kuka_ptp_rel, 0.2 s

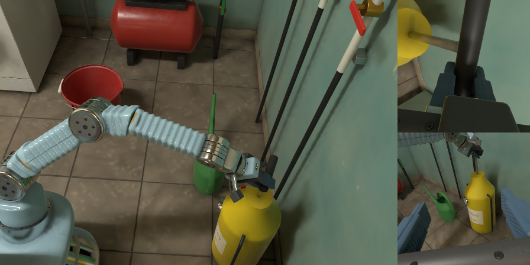R joints -11 -35 -12 140 63 37 81, 364 -152 731, 67 71 -19, 73 -68 1, 94. L joints -5 42 8 60 -46 38 103, 794 187 619, 75 1 -67, 65 -25 72, 25. Torso joints 108. Camera 554 -330 1509, 4 61 -79, 100 3 7

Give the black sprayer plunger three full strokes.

L: PTP_REL {A1 -0.36, A2 1.08, A3 -3.93, A4 5.53, A5 -2.39, A6 -6.84, A7 4.95}
L: GRIP(0.0)
